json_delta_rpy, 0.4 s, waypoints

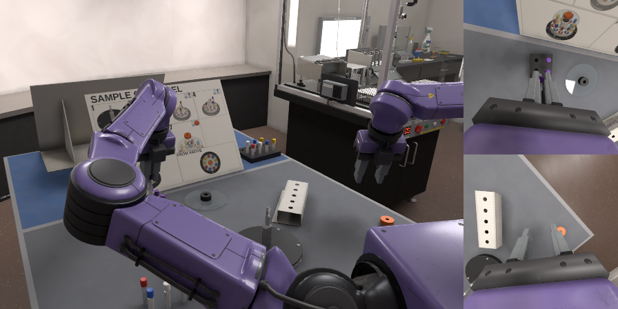R 500 -53 122, 33 -7 -94, -18 -98 0, 39. L 590 462 114, 31 13 -94, 41 -91 0, 11. Base. Camera -242 398 511, 91 -15 -39, -16 -99 1

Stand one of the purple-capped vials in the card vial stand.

{"right": {"position": {"x": 0.0, "y": -0.1, "z": 0.0}}, "left": {"position": {"x": -37.1, "y": -170.5, "z": 12.4}, "rotation": {"roll": 0.0, "pitch": 0.3, "yaw": -20.7}, "grip": 0.09}}
